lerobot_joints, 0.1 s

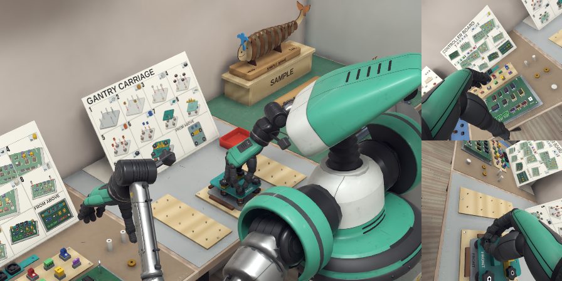R joints 118 62 -119 123 95 -40 -4, 429 -114 924, -1 -1 -100, 48 88 -1, 5, tips 15 37 125, 24 56 125, 6 57 126, -10 40 66, -22 39 60. L joints -12 73 61 131 85 -98 25, 363 380 1116, 0 0 -100, -100 0 0, 96, tips 15 12 123, 21 -106 124, 4 -106 125, -13 -107 122, -28 -104 102. Torso joints 236. Base. Camera -591 1088 2065, 58 -61 -53, -73 -68 -1
{"right_j1.pos": 118.5, "right_j2.pos": 62.1, "right_j3.pos": -118.7, "right_j4.pos": 123.5, "right_j5.pos": 95.0, "right_j6.pos": -40.2, "right_j7.pos": -4.3, "right_grip.pos": 5, "right_thumb_x.pos": 15.5, "right_thumb_y.pos": 36.7, "right_thumb_z.pos": 124.6, "right_index_x.pos": 23.9, "right_index_y.pos": 56.2, "right_index_z.pos": 125.5, "right_middle_x.pos": 6.1, "right_middle_y.pos": 56.8, "right_middle_z.pos": 125.6, "right_ring_x.pos": -9.9, "right_ring_y.pos": 40.0, "right_ring_z.pos": 66.1, "right_little_x.pos": -21.6, "right_little_y.pos": 39.0, "right_little_z.pos": 59.7, "left_j1.pos": -12.0, "left_j2.pos": 72.7, "left_j3.pos": 61.0, "left_j4.pos": 130.6, "left_j5.pos": 84.8, "left_j6.pos": -98.4, "left_j7.pos": 25.4, "left_grip.pos": 100, "left_thumb_x.pos": 15.0, "left_thumb_y.pos": 12.0, "left_thumb_z.pos": 123.1, "left_index_x.pos": 21.1, "left_index_y.pos": -105.7, "left_index_z.pos": 124.2, "left_middle_x.pos": 4.0, "left_middle_y.pos": -106.2, "left_middle_z.pos": 125.3, "left_ring_x.pos": -12.5, "left_ring_y.pos": -106.9, "left_ring_z.pos": 121.5, "left_little_x.pos": -28.1, "left_little_y.pos": -104.4, "left_little_z.pos": 102.2, "t1.pos": 236.0, "forward.pos": 0.0, "left.pos": 0.0, "turn_left.pos": 0.0}

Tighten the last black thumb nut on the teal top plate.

{"right_j1.pos": 109.9, "right_j2.pos": 60.5, "right_j3.pos": -109.6, "right_j4.pos": 115.6, "right_j5.pos": 113.0, "right_j6.pos": -47.9, "right_j7.pos": -37.1, "right_grip.pos": 5, "right_thumb_x.pos": 15.5, "right_thumb_y.pos": 36.8, "right_thumb_z.pos": 124.5, "right_index_x.pos": 24.0, "right_index_y.pos": 57.0, "right_index_z.pos": 125.3, "right_middle_x.pos": 6.5, "right_middle_y.pos": 57.2, "right_middle_z.pos": 125.8, "right_ring_x.pos": -10.0, "right_ring_y.pos": 40.2, "right_ring_z.pos": 66.0, "right_little_x.pos": -21.0, "right_little_y.pos": 39.1, "right_little_z.pos": 59.7, "left_j1.pos": -12.0, "left_j2.pos": 72.7, "left_j3.pos": 61.0, "left_j4.pos": 130.5, "left_j5.pos": 84.8, "left_j6.pos": -98.4, "left_j7.pos": 25.4, "left_grip.pos": 100, "left_thumb_x.pos": 15.0, "left_thumb_y.pos": 12.0, "left_thumb_z.pos": 123.1, "left_index_x.pos": 21.1, "left_index_y.pos": -105.7, "left_index_z.pos": 124.2, "left_middle_x.pos": 4.0, "left_middle_y.pos": -106.2, "left_middle_z.pos": 125.3, "left_ring_x.pos": -12.5, "left_ring_y.pos": -106.9, "left_ring_z.pos": 121.5, "left_little_x.pos": -28.1, "left_little_y.pos": -104.4, "left_little_z.pos": 102.2, "t1.pos": 235.7, "forward.pos": 0.0, "left.pos": 0.0, "turn_left.pos": 0.0}
